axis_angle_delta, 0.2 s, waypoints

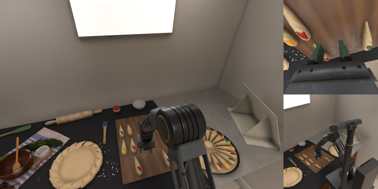R 478 94 68, -1 0 -100, -8 -100 1, 44. Base. Camera 29 159 739, 84 -8 -54, -9 -100 0

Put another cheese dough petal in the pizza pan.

position: 1.8 6.3 -0.3; rotation: 0.00 0.00 1.00 4.0
base: 0.0 0.0 0.0
